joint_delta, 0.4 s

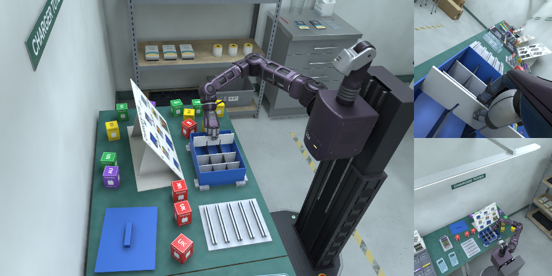R joints 93 64 -105 94 135 -61 -76, 448 -208 106, -3 13 -99, 1 99 13, 0, tips 12 34 104, 19 44 106, 5 45 105, -8 35 47, -19 35 42. Torso joints 616. Base. Camera 738 810 998, -19 -74 -65, -98 20 6

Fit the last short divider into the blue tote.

R494493462492515534468500t502515494i499491497m500493497r500500500l500500500 T497 B500500500
